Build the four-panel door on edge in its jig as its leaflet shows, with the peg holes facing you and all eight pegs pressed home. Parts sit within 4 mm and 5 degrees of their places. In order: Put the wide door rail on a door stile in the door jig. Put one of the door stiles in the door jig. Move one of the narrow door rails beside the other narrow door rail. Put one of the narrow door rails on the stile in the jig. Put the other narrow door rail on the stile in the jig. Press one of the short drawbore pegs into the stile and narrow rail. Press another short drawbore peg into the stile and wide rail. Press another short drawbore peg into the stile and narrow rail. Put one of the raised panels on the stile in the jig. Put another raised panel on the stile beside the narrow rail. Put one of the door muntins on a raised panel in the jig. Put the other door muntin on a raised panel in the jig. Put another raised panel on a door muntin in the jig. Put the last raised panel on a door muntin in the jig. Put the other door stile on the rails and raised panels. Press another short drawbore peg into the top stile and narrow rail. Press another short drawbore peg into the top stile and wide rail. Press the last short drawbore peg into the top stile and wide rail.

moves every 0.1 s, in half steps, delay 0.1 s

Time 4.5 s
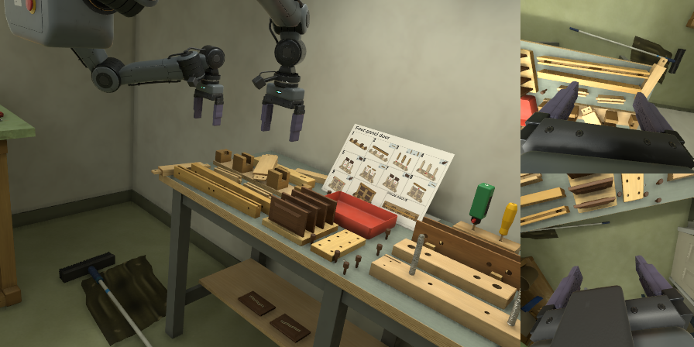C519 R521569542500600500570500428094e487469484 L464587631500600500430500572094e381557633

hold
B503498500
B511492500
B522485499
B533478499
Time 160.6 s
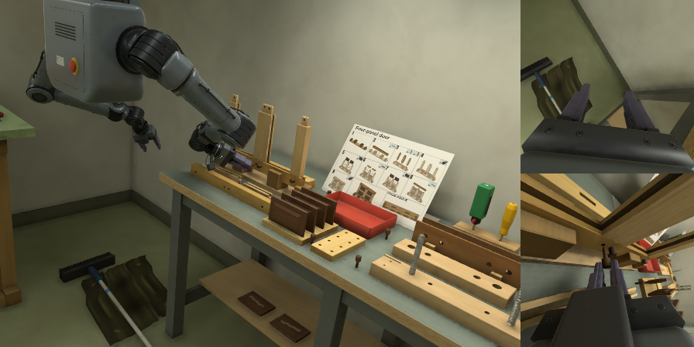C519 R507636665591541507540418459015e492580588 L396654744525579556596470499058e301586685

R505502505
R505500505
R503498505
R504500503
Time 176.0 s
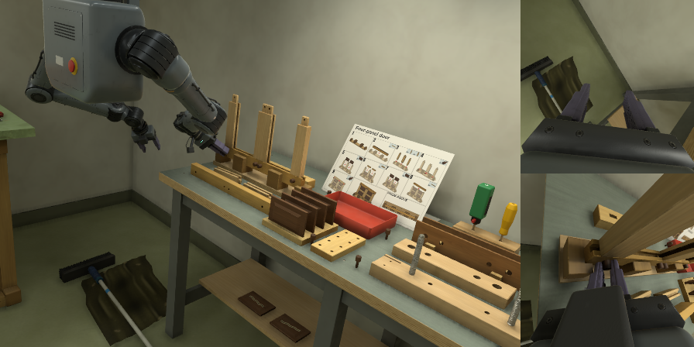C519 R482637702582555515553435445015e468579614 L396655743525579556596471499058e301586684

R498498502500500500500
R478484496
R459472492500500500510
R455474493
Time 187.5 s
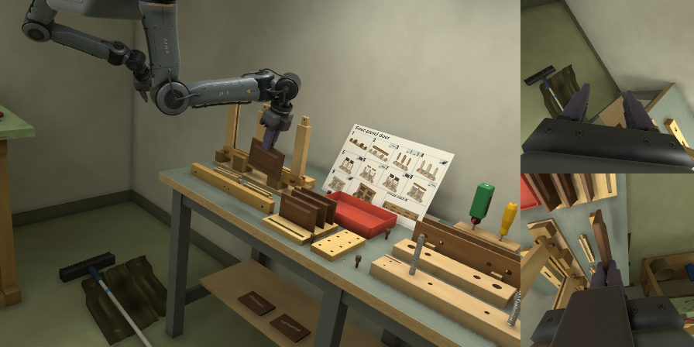C519 R515592602482596521428502431008e443554563 L396597744525579556596471499058e301528685

R463446582506500501500e483498531
R468448587506502499500e486496538
R474448588507502495500
R478448589507502495500
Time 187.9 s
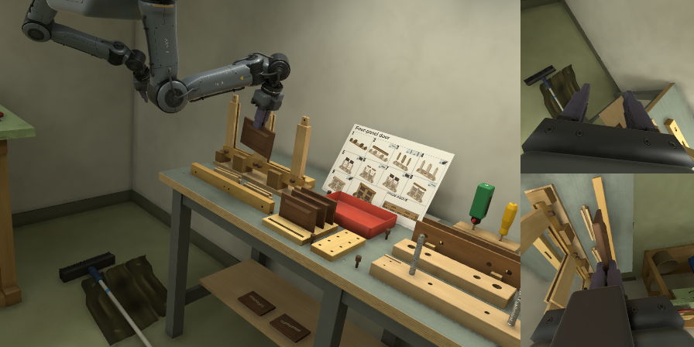C519 R507580621484595525427506431008e441553569 L396597744525579556596471499058e301528685

R479448590509502496500
R481450592
R483452592505500497500
R489452592
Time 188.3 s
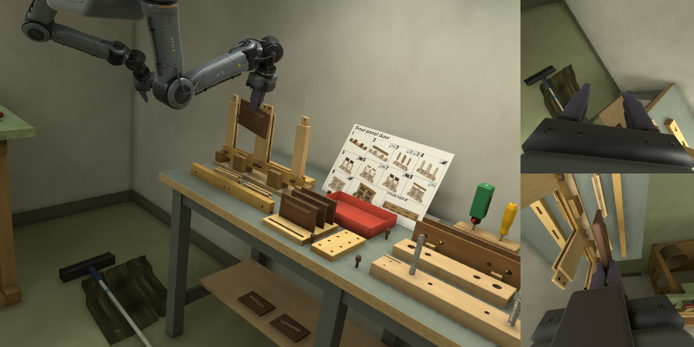C519 R503569641487595529427511432008e445551577 L396597744525579556596471499058e301528685

R491452592502500498500
R493454593500500498500
R493454593498500498500
R493454593495500497500
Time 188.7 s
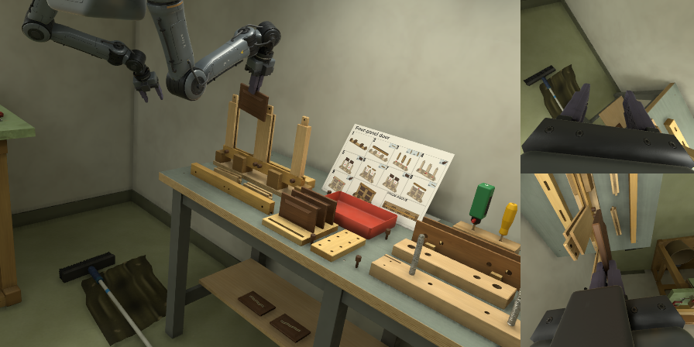C519 R502559662488595529427512432008e453545589 L396597744525579556596471499058e301528685

R494456591493500496500
R494458589490500498500
R495464583488498500500
R496474571488498500500
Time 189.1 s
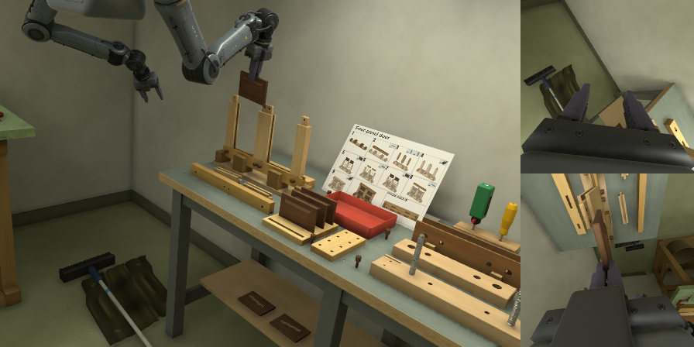C519 R500551682489597520428506431008e461534604 L396597744525579556596471499058e301528685

R497488555488498500500
R496504538488500500500
R497514524492500500500
L500500500
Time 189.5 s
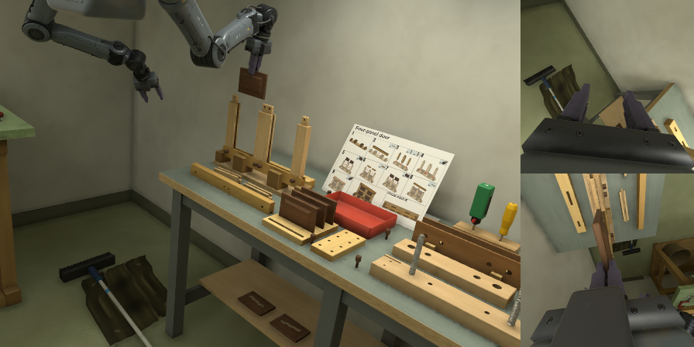C519 R500551691489599512428500430008e463525613 L396597744525579556596471499058e301528685

R502502502
hold
hold
R500500500
R500504500
